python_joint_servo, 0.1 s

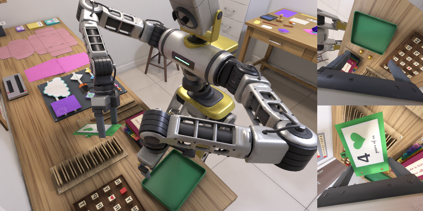R joints 119 27 -115 108 -79 47 -54, 451 -5 146, 26 38 -89, -69 -57 -45, 99. L joints 105 53 -95 103 -65 94 -24, 399 204 154, -19 -17 -97, 94 24 -23, 110. Torso joints 357. Base. Camera 625 476 697, -47 -56 -68, -77 64 0
right.servo_j([2.076, 0.472, -2.006, 1.888, -1.373, 0.820, -0.941])
right.gripper.move(0.099)
left.servo_j([1.824, 0.922, -1.664, 1.801, -1.142, 1.633, -0.416])
left.gripper.move(0.110)
torso.move(0.357)
base.move(0.000, 0.000, 0.000)

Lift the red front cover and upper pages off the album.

right.servo_j([2.069, 0.319, -2.019, 1.733, -1.279, 0.948, -0.727])
right.gripper.move(0.080)
left.servo_j([1.831, 1.085, -1.673, 2.024, -1.319, 1.634, -0.579])
